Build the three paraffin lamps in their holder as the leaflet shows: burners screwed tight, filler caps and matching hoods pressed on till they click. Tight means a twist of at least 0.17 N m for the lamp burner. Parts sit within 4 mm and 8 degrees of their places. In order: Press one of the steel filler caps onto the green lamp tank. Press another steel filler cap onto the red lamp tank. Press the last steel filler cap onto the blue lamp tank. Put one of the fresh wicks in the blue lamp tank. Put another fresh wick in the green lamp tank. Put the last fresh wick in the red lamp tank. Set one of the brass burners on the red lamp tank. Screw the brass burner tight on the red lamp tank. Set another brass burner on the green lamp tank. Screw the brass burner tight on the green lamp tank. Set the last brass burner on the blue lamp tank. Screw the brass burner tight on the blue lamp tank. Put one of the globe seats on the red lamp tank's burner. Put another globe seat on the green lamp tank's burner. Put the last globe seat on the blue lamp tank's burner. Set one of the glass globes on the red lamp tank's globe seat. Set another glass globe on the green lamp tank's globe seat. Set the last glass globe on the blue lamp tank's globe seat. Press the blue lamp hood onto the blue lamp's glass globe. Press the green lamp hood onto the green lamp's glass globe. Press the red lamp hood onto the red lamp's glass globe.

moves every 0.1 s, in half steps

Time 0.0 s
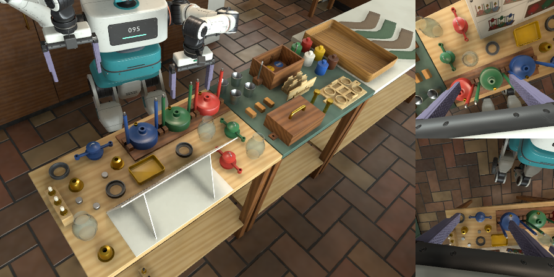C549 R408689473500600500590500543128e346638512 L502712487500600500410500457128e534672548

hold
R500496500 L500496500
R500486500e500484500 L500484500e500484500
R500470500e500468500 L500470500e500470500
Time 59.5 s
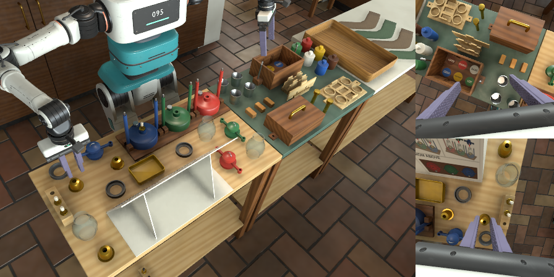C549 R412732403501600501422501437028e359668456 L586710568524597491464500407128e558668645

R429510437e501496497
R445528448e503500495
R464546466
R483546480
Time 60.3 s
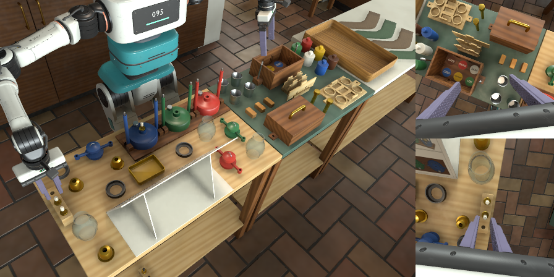C549 R398743391500600500422500437028e360669455 L586710568524597491464500407128e558668644

hold
R500508500
R500518500
R500530500
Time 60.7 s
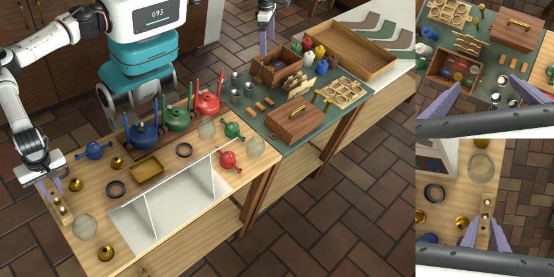C549 R398746391500600500422500437028e360670455 L586710568524597491464500407128e558668644

R500538500
R500534500
R500522500
R498512501
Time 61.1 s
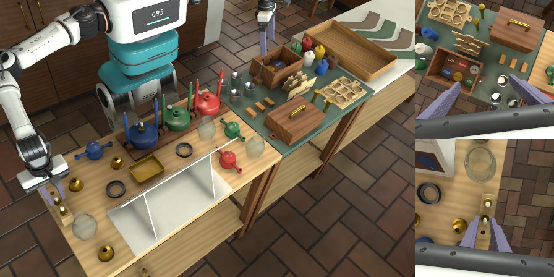C549 R398752391500600500422500437028e361671455 L586710568524597491464500407128e558668644

hold
hold
R500498500500500500481
hold
hold
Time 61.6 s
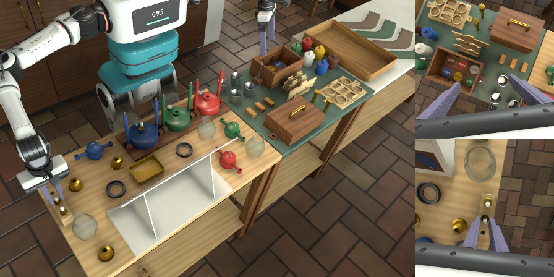C549 R398752391500600500422500437012e361671455 L586710568524597491464500407128e558668644

hold
hold
hold
R500486500
R500466500
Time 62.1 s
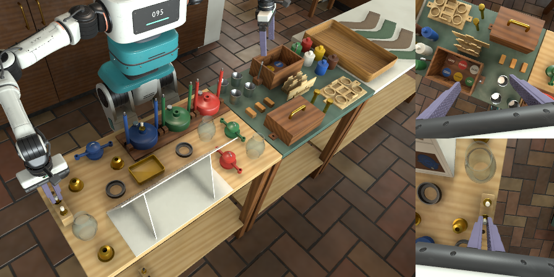C549 R398750391500600500422500437011e361671455 L586710568524597491464500407128e558668644

R500436500
R503412501
R509400508
R516400518
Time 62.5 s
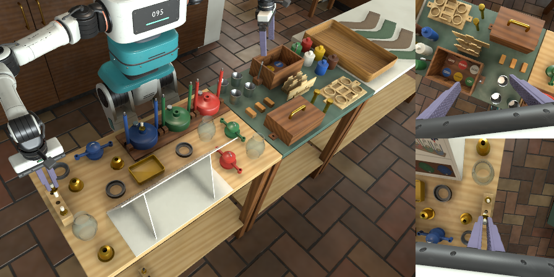C549 R399730392501600500422500438011e359668456 L586710568524597491464500407128e558668644

R531412536
R545426553
R557448565
R567466575
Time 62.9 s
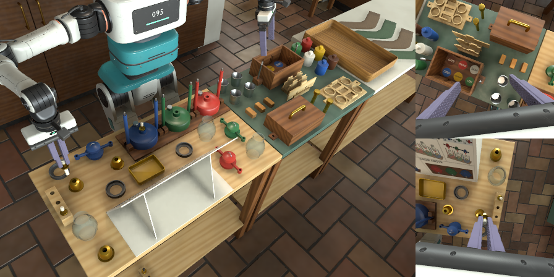C549 R410716404500600499422500437011e358666457 L586710568524597491464500407128e558668644

R570476580
R571482582
R571484582e516490491
R573484581e522488484
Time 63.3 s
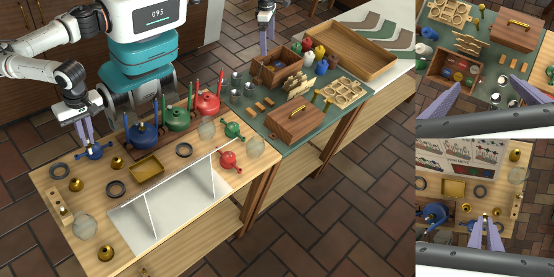C549 R425711422500600499422499438011e360664455 L586710568524597491464500407128e558668644

R573484581e531490479
R573484581
R573484581
R571482582
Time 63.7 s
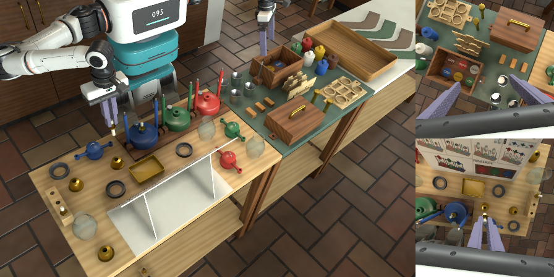C549 R441707440500600499422499438011e368662450 L586710568524597491464500407128e558668644

R571482582
R573484581
R573484581e578474475
R570482580
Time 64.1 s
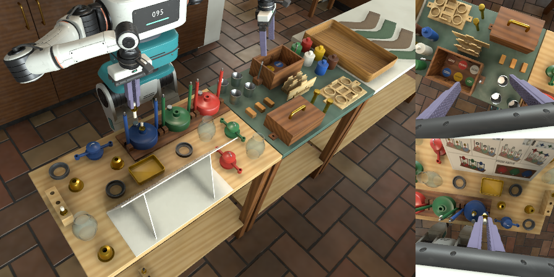C549 R457703459500600500422500438011e384658444 L586710568524597491464500407128e558668644

R568482581
R570482580e596468492
R570482580e591452502
R570484580e592446512
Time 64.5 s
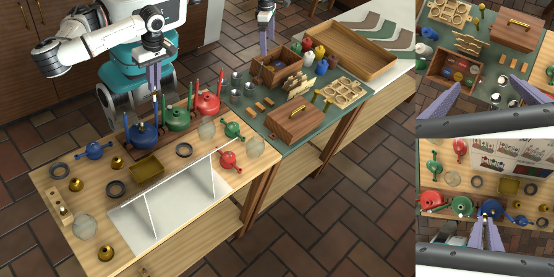C549 R472699477500600500422499437011e405650442 L586710568524597491464500407128e558668644

R570488580
R570494578
R562514568
R550540557
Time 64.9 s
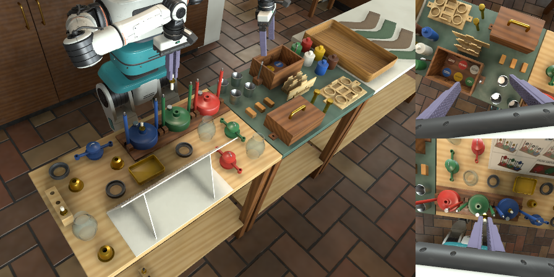C549 R486701493499600500422499437011e426643447 L586710568524597491464500407128e558668644

R534568539
R522588522
R509596510
R501594504
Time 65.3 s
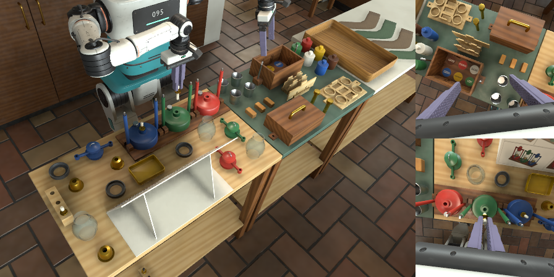C549 R490720498500600500422500438011e434651447 L586710568524597491464500407128e558668644

R500570500
R500544500
R500520500
hold
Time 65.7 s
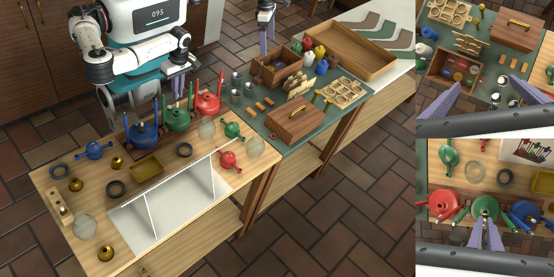C549 R490729498500600500422500437011e435657447 L586710568524597491464500407128e558668644

hold
R499514498
R497530499
R497538499
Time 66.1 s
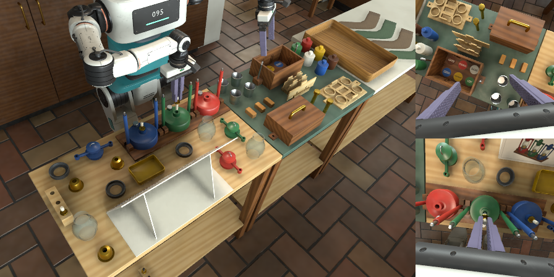C549 R490733498500600500422500437011e435659446 L586710568524597491464500407128e558668644

R500538500
R500540500
R500542500
R500538500
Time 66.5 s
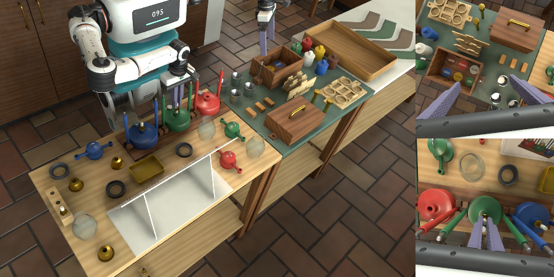C549 R490742498500600500422500437011e435664446 L586710568524597491464500407128e558668644

R500530500
R500518500
hold
hold
R500500500500500500513
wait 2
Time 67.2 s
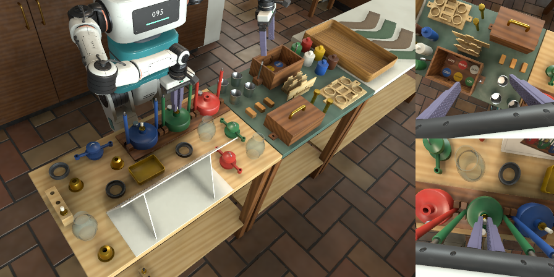C549 R490745498500600500422500437011e436666446 L586710568524597491464500407128e558668644

hold
hold
hold
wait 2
R500484500
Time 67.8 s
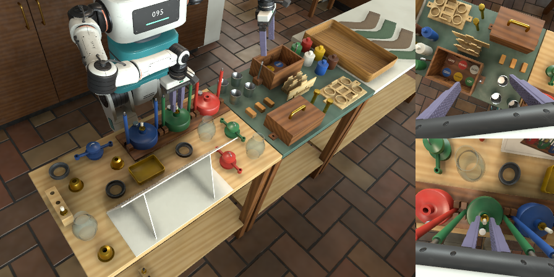C549 R490745498500600500422500437024e436666446 L586710568524597491464500407128e558668644

R503466497
R513452483
R522446470e494464500
R530460450
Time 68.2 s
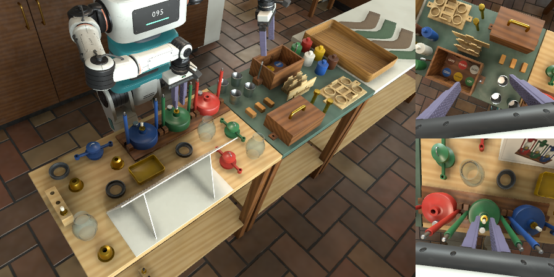C549 R492735494500600500422500437024e435661446 L586710568524597491464500407128e558668644

R530480429500500500504
R506492416
R480498412
R451500415
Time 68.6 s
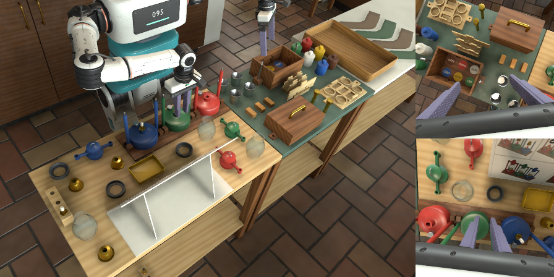C549 R494733477500600501422501437028e426660443 L586710568524597491464500407128e558668644

R431500417
R425500419498500501500
R423500420
R422500422
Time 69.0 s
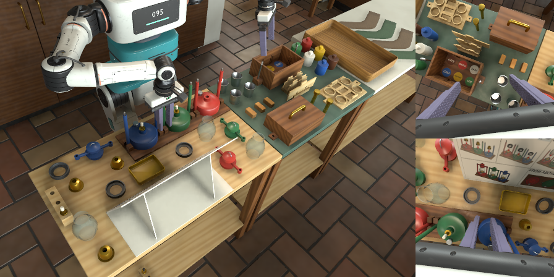C549 R478732458501600500422501437028e405661440 L586710568524597491464500407128e558668645

R422500422
R424498422e420496513
R423498420
R425498419
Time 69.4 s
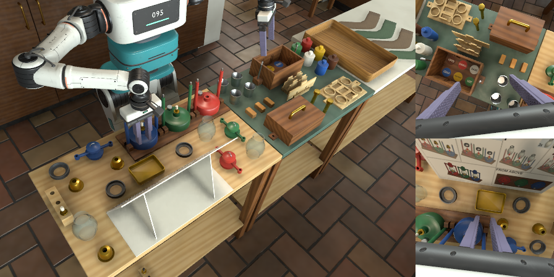C549 R461732441501600500422501437028e386662443 L586710568524597491464500407128e558669644

R423500420
R424500422
R424500422
R423500420
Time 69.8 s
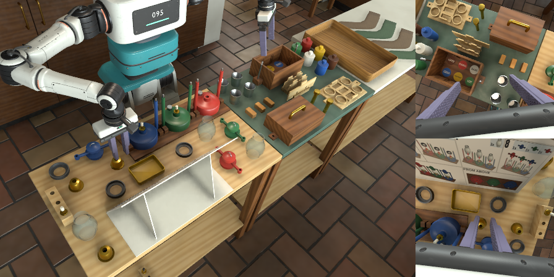C549 R444732423500600501422501437028e373664448 L586710568524597491464500407128e558669644

R423498420
R424498422e478498511
R424500422e484494509
R423500420
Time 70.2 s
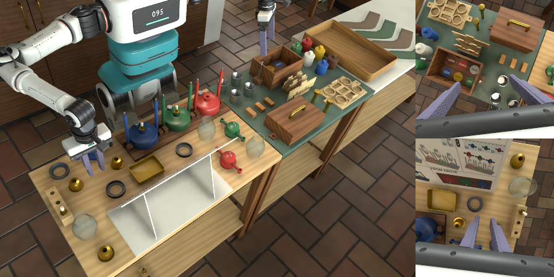C549 R427732405500600501422501437028e367664451 L586710568524597491464500407128e558668645

R423500420
R426502423
R430510428
R445528442
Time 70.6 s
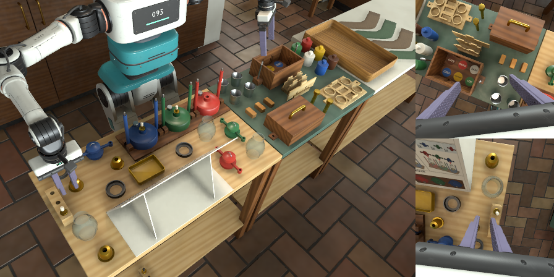C549 R411733388501600501422501437028e369665450 L586710568524597491464500407128e558668645

R464546459
R482546478
R495538491
R499522498
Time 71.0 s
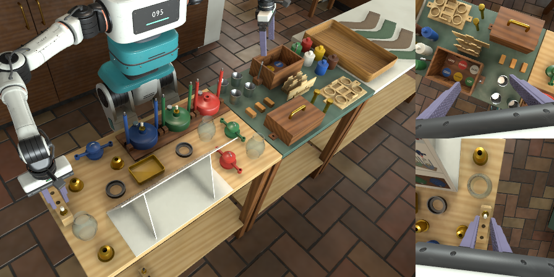C549 R405742382500600501422501437028e371667448 L586710568524597491464500407128e558668644

hold
hold
hold
R500508500
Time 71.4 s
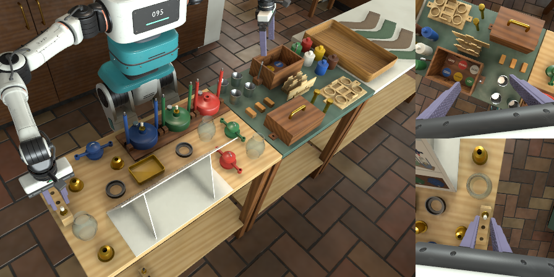C549 R405743382500600500422500437028e371667449 L586710568524597491464500407128e558668644

R498518501
R498530501
R500538500
R502534499
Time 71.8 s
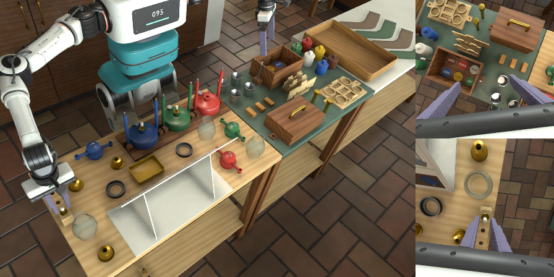C549 R405750382500600500422500437028e372669448 L586710568524597491464500407128e558668644

R500522500
R500510500
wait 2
R500500500500500500481
hold
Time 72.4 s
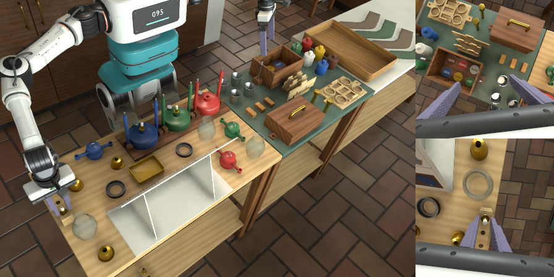C549 R405752382500600500422500437028e372670448 L586710568524597491464500407128e558668644

hold
hold
hold
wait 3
R500484500
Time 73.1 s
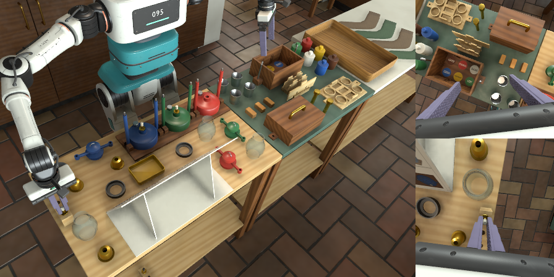C549 R405752382500600500422500437011e372670448 L586710568524597491464500407128e558668644

R500464500
R500434500
R501412502
R509398510e495468504
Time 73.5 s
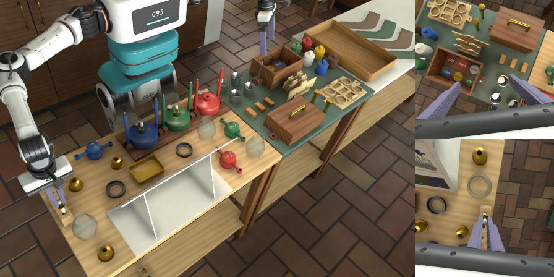C549 R405739382500600500422500437011e370667449 L586710568524597491464500407128e558668644

R518400522e493466504
R534412539
R546430557
R559454571
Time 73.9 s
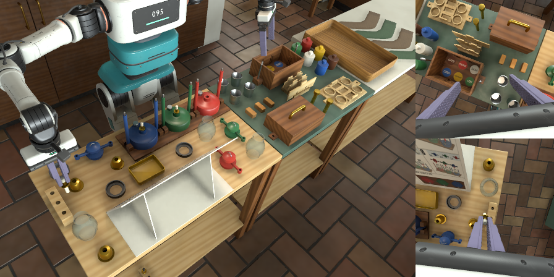C549 R412719391500600499422500437011e367661451 L586710568524597491464500407128e558668644

R568474579
R571484582
R570486585
R572488586
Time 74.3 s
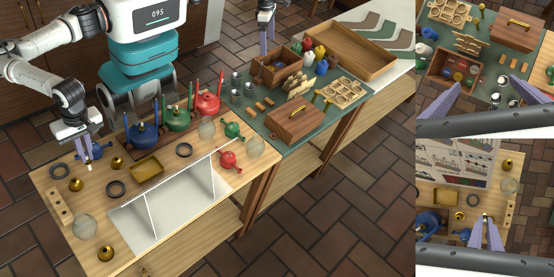C549 R427714409500600499422499437011e366660451 L586710568524597491464500407128e558668644

R572488586
R572488586e525486488
R572488586e533482485
R572488584e541482483
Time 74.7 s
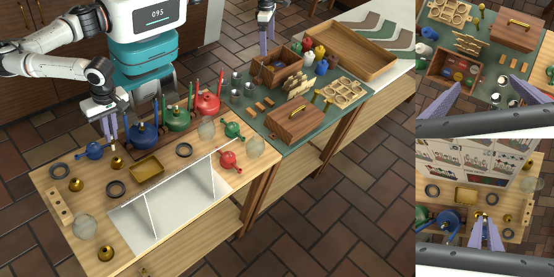C549 R442711427500600499422499438011e372658449 L586710568524597491464500407128e558668644

R572488584e551478481
R572488584
R572488584
R572488584
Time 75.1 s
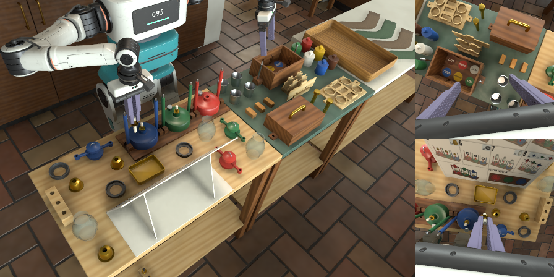C549 R458708446500600499422499437011e384653445 L586710568524597491464500407128e558668644

R570488585
R570486585
R572486584
R571488582e590468504
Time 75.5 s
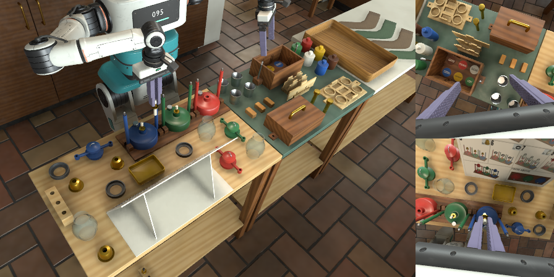C549 R474705465500600499422499437011e403648443 L586710568524597491464500407128e558668644

R571488582
R569486583
R570486585
R572486584
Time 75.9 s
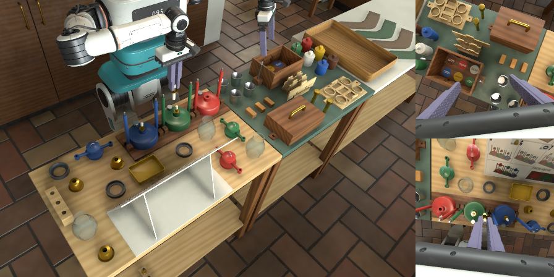C549 R489702484499600500422499437011e425641447 L586710568524597491464500407128e558668644

R571488582
R569488583
R569486583
R569488583
